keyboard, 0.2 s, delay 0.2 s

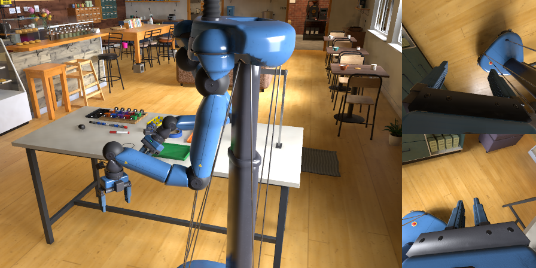R -291 715 1406, -65 71 -29, -69 -39 61, 23. L -335 750 1107, -7 100 0, 76 5 65, 94. Base. Camera 1731, 0 38 92, 100 0 0

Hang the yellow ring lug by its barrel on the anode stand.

-
